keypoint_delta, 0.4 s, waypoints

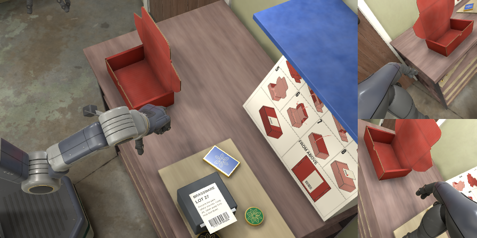R -74 963 570, 7 100 -3, 45 0 89, 90, tips 15 -6 124, 24 99 126, 7 99 125, -10 40 66, -21 39 59. L -420 971 1044, 3 97 -25, -99 1 -11, 96, tips 15 12 123, 23 -106 124, 6 -106 125, -10 -40 66, -22 -39 59. Base. Camera 1878, 0 84 54, 100 0 0

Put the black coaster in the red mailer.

R500500499502500505498500497t500500500i500499500m500500500r500500500l500499500 L500500499t500500501i500500500m500500500r500500500l500500499 B538451501
